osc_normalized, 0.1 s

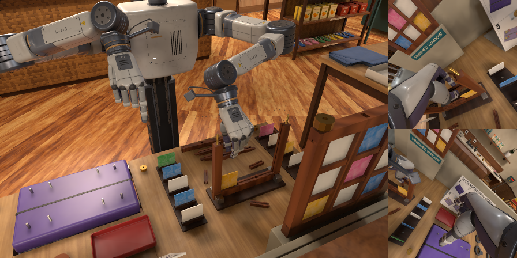R 524 -210 347, 0 0 -100, 100 0 0, 72, tips 15 -12 123, 15 105 124, 6 43 74, -10 40 66, -22 39 60. L 632 14 193, 0 1 -100, -100 -4 0, 3, tips 15 -34 124, 16 -57 125, 7 -45 63, -10 -42 56, -22 -41 51. Base. Camera 1133 -299 719, -74 29 -60, 39 92 -3

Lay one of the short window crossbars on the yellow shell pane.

[0.000, 0.000, 0.000, 0.000, 0.000, 0.000, -0.49, 0.000, 0.000, 0.000, 0.000, 0.000, 0.000, 0.000, 0.000, 0.000, 0.000, 0.000, 0.000, 0.000, 0.000, 0.000, -0.002, 0.002, -0.121, 0.000, 0.000, 0.000, 0.99, 0.000, 0.000, 0.000, 0.000, 0.000, 0.000, 0.000, 0.000, 0.000, 0.000, 0.000, 0.000, 0.000, 0.000, 0.000, 0.000, 0.000, 0.000]
